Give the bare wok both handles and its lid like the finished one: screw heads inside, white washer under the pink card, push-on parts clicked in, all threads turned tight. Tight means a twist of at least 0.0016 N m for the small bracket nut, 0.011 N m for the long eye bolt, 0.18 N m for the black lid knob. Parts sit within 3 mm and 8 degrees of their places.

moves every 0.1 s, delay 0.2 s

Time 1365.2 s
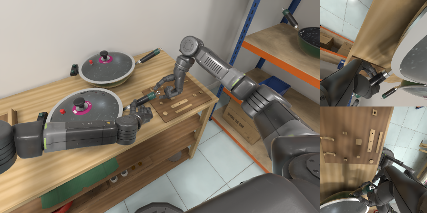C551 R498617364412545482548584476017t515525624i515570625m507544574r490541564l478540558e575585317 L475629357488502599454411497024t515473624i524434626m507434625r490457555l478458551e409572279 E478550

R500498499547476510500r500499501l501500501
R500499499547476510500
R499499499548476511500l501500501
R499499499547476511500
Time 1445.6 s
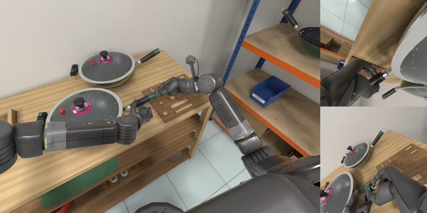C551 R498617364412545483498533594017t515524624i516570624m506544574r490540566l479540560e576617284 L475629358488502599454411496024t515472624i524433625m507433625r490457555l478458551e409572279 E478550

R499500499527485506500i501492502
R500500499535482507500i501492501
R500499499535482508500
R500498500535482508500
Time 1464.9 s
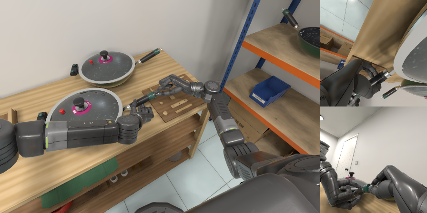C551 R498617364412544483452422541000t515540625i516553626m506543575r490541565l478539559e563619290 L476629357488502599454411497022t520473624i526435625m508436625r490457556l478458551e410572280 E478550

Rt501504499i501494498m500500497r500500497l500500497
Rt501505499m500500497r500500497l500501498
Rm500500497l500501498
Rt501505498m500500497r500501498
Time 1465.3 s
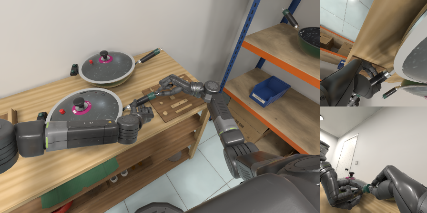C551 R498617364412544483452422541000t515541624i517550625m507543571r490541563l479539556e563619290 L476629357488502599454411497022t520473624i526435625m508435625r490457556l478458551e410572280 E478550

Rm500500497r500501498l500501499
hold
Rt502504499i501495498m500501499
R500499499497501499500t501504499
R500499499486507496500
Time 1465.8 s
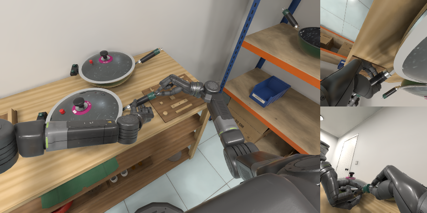C551 R498617364412544483452422541000t514541624i517551625m506543567r490541559l478541554e563619290 L476629357488502599454411497022t520473624i526435625m508435625r490457556l478458551e410572280 E478550

R500499498473513494500 Lt505460481
R501499498467517493500
R501499498465518492500t502505498i501493498
R500499499465518492500t504507498i501492497m500500499r500501499l501500499
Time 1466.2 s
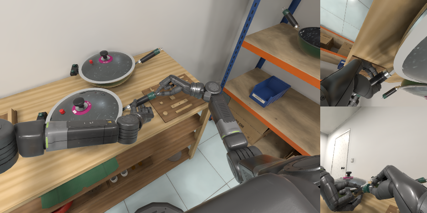C551 R498617364413545482454434560000t514541624i517551625m506544566r490541559l478541554e567620285 L476629357488502599454411497022t520473624i526435625m508435625r490457556l478458551e410572280 E478550

R500499499468518493500t505509497i501490496m500500498r500501498l500501498
R500499499479512495500t505510497i501489496m500500497r500501498
R501499499491505498500m500501498r500501498l500501498
hold
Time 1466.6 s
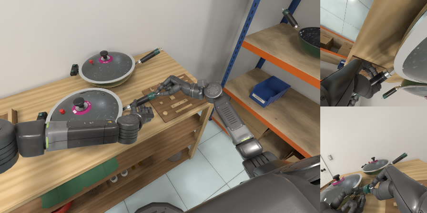C551 R498617364412545482469476592000t509541623i517551625m506544565r490542558l478541553e578619281 L476629358488502599454411497022t520472624i526435625m508435625r490457556l478458551e410572280 E478550

Rt509511497i502488495m500500499
hold
hold
hold
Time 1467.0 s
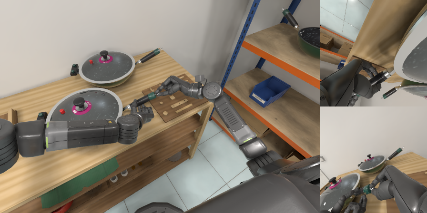C551 R498617364412544482473484595000t507541623i517550625m506545563r490543556l478542551e580618281 L476629358488502599454411497022t520472624i526435625m508435625r490457556l478458551e410572280 E478550

R500499499500500500500
hold
hold
hold
Rt509510498i502489496 Lt504473490i498509497m498516493
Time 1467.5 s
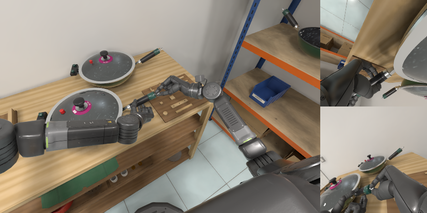C551 R498617364412543483473484595000t507541623i517550625m506545563r490543556l478542551e579618281 L476629358488502599454411497022t520472624i526435625m508435625r490457556l478458551e410572280 E478550

Rt509502500i501498499m500499503r500499502l500499501 Lt501493499i499502500m499504499
Rt509489501i499513500m500500507r500498506l501499504 Lt500501500i500499500m500499500
R500499499t507481501i497522500m500499510l501498508 Lt500501500i500499500m500499500
Rt508481501i497525500l501498506 Lt500501500i500498500m500499500
Rt503489500i498518498m500499504r500500502 Lt500502500i500498500m500499500
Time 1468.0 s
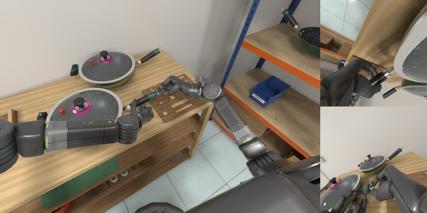C551 R498617364412544482473484595000t510535624i517554625m506544568r490541560l478541554e579618281 L476629358488502599454411496026t520474624i526433625m508433626r490457556l478458551e410572280 E478550

Rt500497500i499506499m500500502r500500502l500500502 Lt499507500i500494500m500494500r500501502l500501501
Ri500498500r500500502l500500501 Lt497510500i499490500m499489499r500503503l501502505
Rr500500502 Lt496507500i498493500m499492499r500502506l501501503
Lm499496500r500501504l501501505
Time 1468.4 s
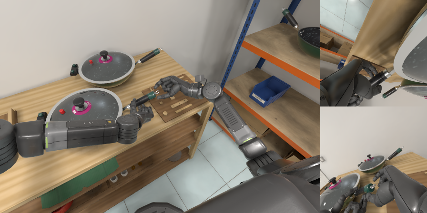C551 R497617364412544482473484595023t515522624i515575624m507543574r490541564l479539559e579618281 L476628358488502599454411496039t519481624i526426625m508426625r490459558l478459553e410572280 E478550

Rr500499501 Lt498501500l501501504
Rr500499501 Li499500500r500500502l500501504
Lt499500500r500500502l500500502
Lr500500502
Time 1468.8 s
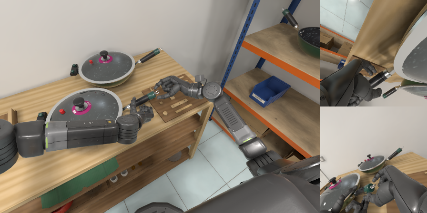C551 R497617364412544482473484595021t515522624i515572625m507543574r490540566l479539559e579618281 L476629358488502599454411496046t516484624i524423625m507422625r490460562l479461558e410572280 E478550

Lr500500502l501500501
Lr500500502
Lr500500502
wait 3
R505497500500500499500 L500499494
R513494501 L501498488
R523487502 L502497478
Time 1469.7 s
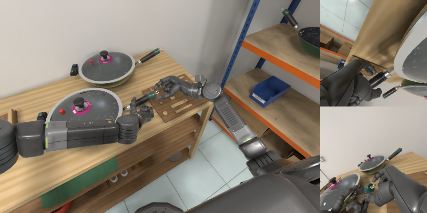C551 R498617364412544482473484595021t515522624i515572625m507543574r490540566l479539559e580618281 L476629357488502599454411496046t515484624i524423625m507422625r490460566l479461560e410572280 E478550

R530480502 L503495470
R536472503 L502492462
R538469502 L502488457
R532473501 L501485454
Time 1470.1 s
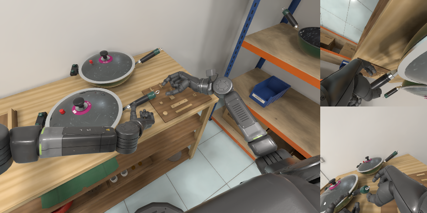C551 R508611365412545482473484595021t515522624i515572625m507543574r490540566l479539559e585615281 L477627348488502599454411497046t515484624i524423625m507422625r490460566l479461560e407573278 E478550

R523480501 L501485454e492498496
R513488501 L501487461
L501491473
L500495485
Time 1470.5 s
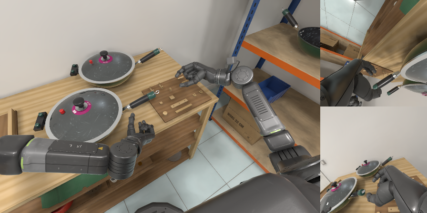C551 R520601366412545482473484595021t515522624i515572625m507543574r490540566l479539559e592610282 L478622329488502599454411497046t515484624i524423625m507422625r490460566l479461560e402573276 E478550

hold
hold
hold
hold
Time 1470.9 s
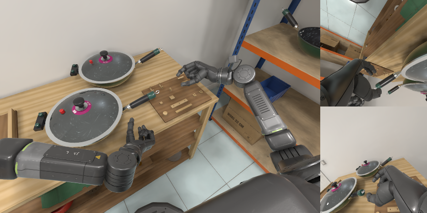C551 R521601366412545482473484595021t515522624i515572625m507543574r490540566l479539559e593609282 L478620324488502599454411497046t515484624i524423625m507422625r490460566l479461560e402573275 E478550

hold
hold
hold
hold
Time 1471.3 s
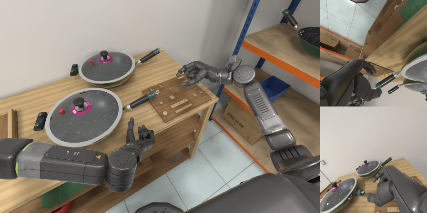C551 R521601366412545482473484595021t515522624i515572625m507543574r490540566l479539559e593609282 L478620324488502599454411496046t515484624i524423625m507422625r490460566l479461560e402573275 E478550

hold
hold
hold
hold
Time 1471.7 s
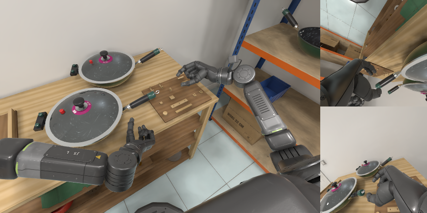C551 R521601366412545482473484595021t515522624i515572625m507543574r490540566l479539559e593609282 L478620324488502599454411496046t515484624i524423625m507422625r490460566l479461560e402573275 E478550

done
